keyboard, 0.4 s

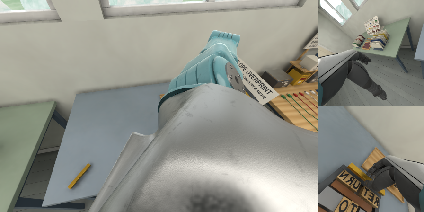R 95 630 378, 0 100 0, -19 0 98, 11, tips 15 33 124, 23 59 125, 6 59 125. L -468 307 -235, 0 100 0, 94 0 -34, 96, tips 15 12 123, 21 -106 124, 4 -106 125. Base. Head -70 51. Camera 686, 0 77 63, 100 0 0

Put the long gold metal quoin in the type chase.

R> d2 f7 s11 x11
